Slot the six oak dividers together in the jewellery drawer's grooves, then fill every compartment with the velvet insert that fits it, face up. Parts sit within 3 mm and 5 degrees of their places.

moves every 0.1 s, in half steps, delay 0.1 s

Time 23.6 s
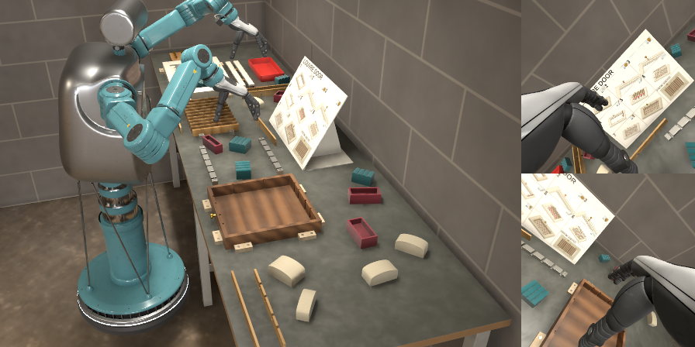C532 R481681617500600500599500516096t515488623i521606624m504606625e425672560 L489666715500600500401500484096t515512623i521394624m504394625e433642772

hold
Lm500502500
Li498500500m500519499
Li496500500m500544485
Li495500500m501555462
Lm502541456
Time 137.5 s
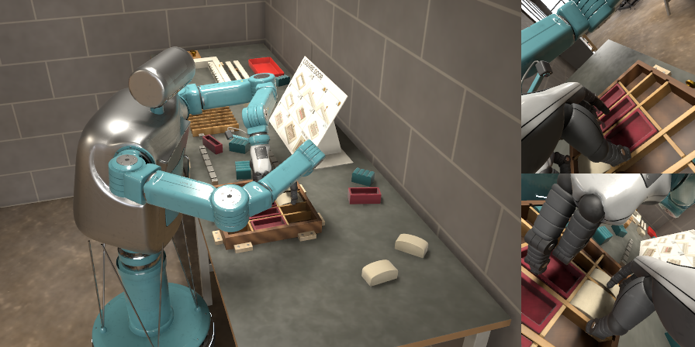C532 R521735594497600503474496596043t515507625i515587625m507544568e481700523 L498729588498600499474500596042t515493624i515414626m506457574e502686684

R507456519500512500500 L514494584502494496500t500495500i500504500m500500499e478494582
R509478536500526500500e504480507 L517494606501492495500t500499500m500500501e464494602
R517488553499540498500e506478510 L519492621501492495500t500496500i500504500e447500613
R523486568499552498500t500502500i500499500m500500501e508474521 L520490627503490494500t500496500i500505500m500500501e437502615
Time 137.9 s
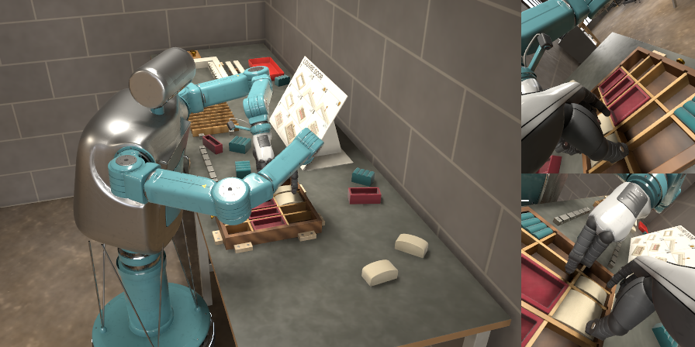C532 R523728599498600503486496599044t515506624i515587625m507544574e482695524 L502727607501600499469501595035t515488624i515419626m506457574e497686700

R524486578497560499500t500503500i500497500 L519492630504490495500e425508610
R526486582497562499500t500501500i500499500 L520492627504490495500t500501500i500501500e415506602
R526484585499562498500t500502500i500497500 L520492627503490494500t500496499i500505499m500500499
R527484584499562498500t500500499i500501500 L521492629505490493500t500499500i500501500
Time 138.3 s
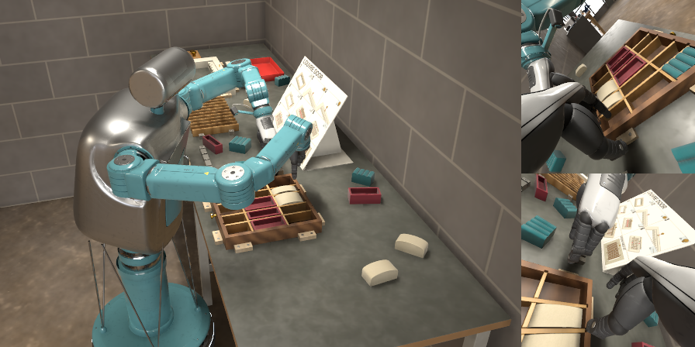C532 R528725615499600502529499596041t515508624i515585625m507544574e484689531 L506725635506600501462501592031t515485624i515423626m506457575e481687724

R527486579499560498500t500500499i500501500 L521492629506490494500t500498500i500503500
R525488571497554499500t500499500i500501500 L521492629504490495500i500498500
R518490555497544499500 L521492629504490495500i500499500m500500501
R513492539499532498500 L521492629505490493500
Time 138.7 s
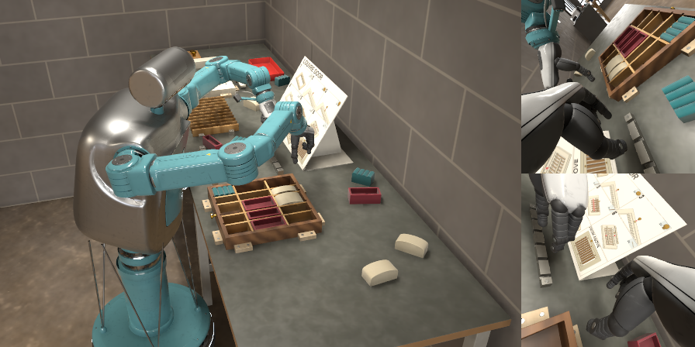C532 R534722631500600500565500576041t515508624i515585625m507544574e485680546 L511724662510599504455501589027t515483624i515425625m506457574e460689739

R509496520 L522492626505490493500
R504498507500504500500 L522492626506490494500
R500500500 L520492620506492494500
L516494608504492495500
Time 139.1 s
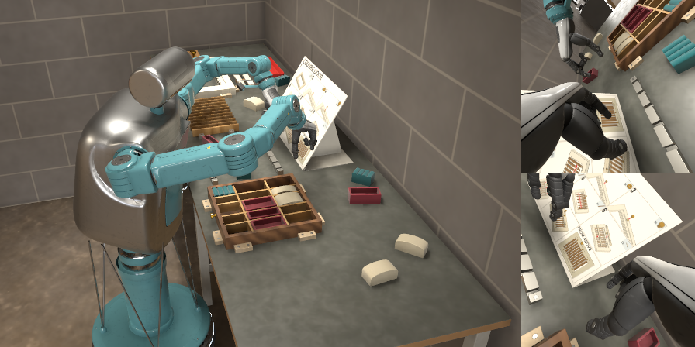C532 R535721635500600500572500569042t515508624i515585625m507544574e485678553 L515722689514599508449500586028t515483624i515424625m506457575e442691745

L512496585502494496500e473506506
Re499494498 L509496560503496498500e486506504
L506498531e497504502
L503498510502498499500
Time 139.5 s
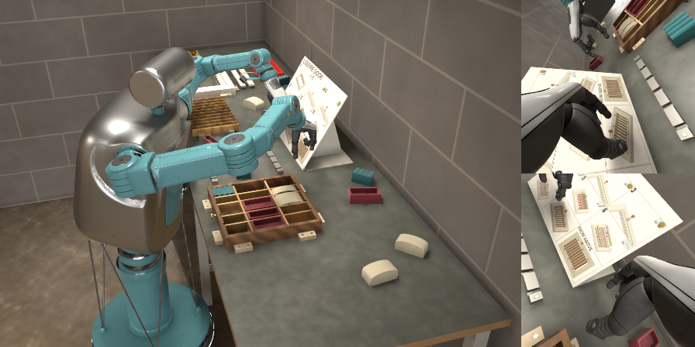C532 R535721635500600500572500569042t515508624i515585625m507544574e485678553 L518721706516598510446500584028t515483624i515424625m506457575e435692746

hold
hold
hold
hold
B498504500
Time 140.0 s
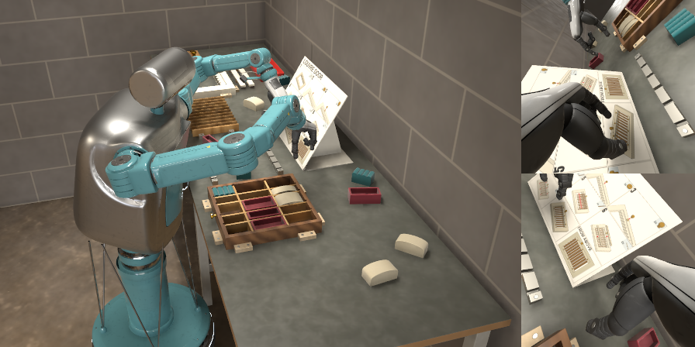C532 R535721634500600500572500569042t515508624i515585625m507544574e485677553 L518721706517598511445500584028t515483624i515424625m506457575e435692746

B494515500
B488529500
B482541501
B479547501
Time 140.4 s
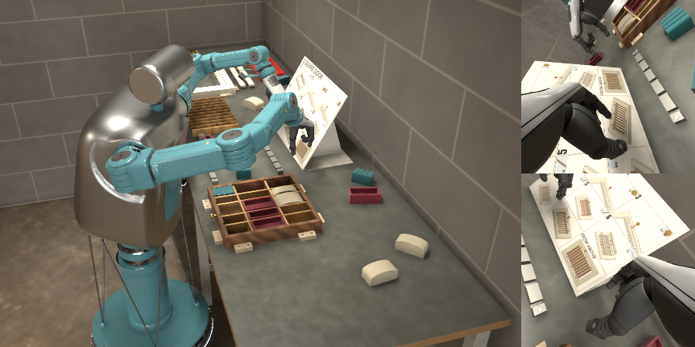C532 R533721643500600500572500569042t515508624i515585625m507544574e483677559 L516721715516598511445500584028t515483624i515424625m506457575e434692753

B479547500
B482542500
B487531500
B493516500
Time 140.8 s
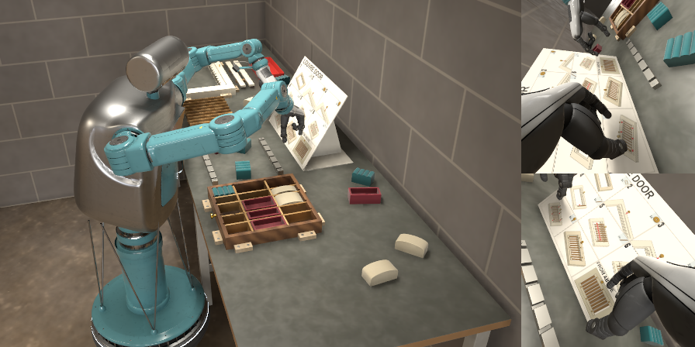C532 R526721665500600500572500569042t515508624i515585625m507544574e477677580 L510721736517598511445500584028t515483624i515424625m506457575e427692774

hold
hold
B501500500
B499502500
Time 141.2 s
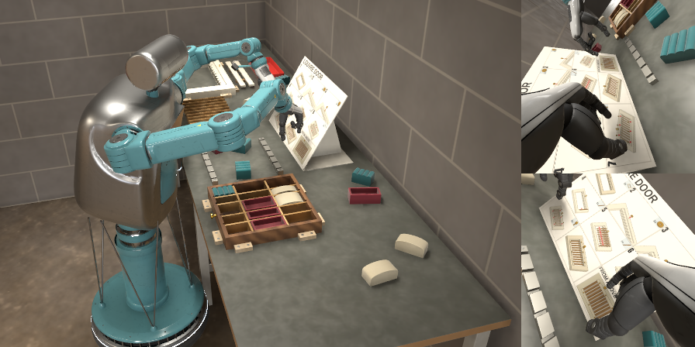C532 R526721666500600500572500569042t515508624i515585625m507544574e476677585 L509721738517598511445500584028t515483624i515424625m506457575e426692778

B498504500
B498505500
B498506500
B497506500
